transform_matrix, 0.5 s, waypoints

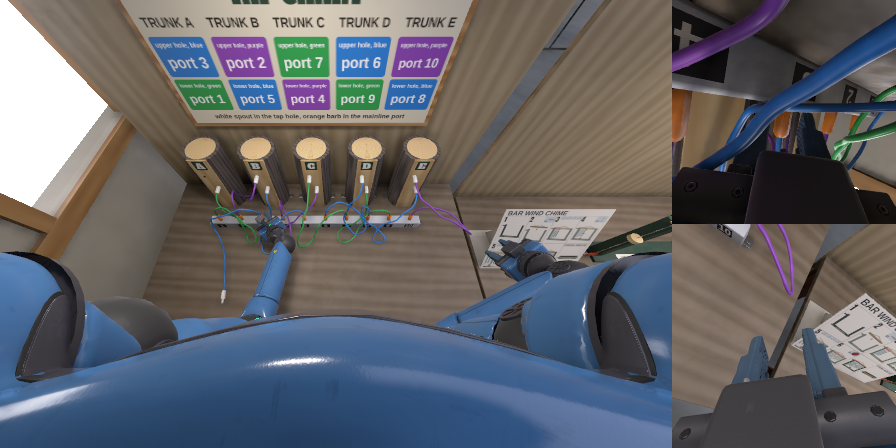R 331 -462 1136, 59 -9 -80, 53 -71 47, 37. L 559 308 913, 70 58 -42, -64 77 -2, 30. Base. Head 0 62. Camera 94 0 1738, 47 0 -88, 0 -100 0
right matrix: 0.606 0.530 0.593 0.331 0.703 -0.706 -0.087 -0.462 0.372 0.469 -0.801 1.136; gripper: 0.037
left matrix: -0.308 -0.642 0.702 0.559 -0.280 0.766 0.578 0.308 -0.909 -0.019 -0.416 0.913; gripper: 0.030
base: 0.000 0.000 0.000
head: 0.000 1.081

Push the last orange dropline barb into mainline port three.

right matrix: 0.505 0.692 0.515 0.301 0.825 -0.562 -0.054 -0.432 0.252 0.452 -0.855 1.126
left matrix: -0.310 -0.646 0.698 0.519 -0.268 0.763 0.588 0.278 -0.912 -0.005 -0.409 0.933; gripper: 0.036
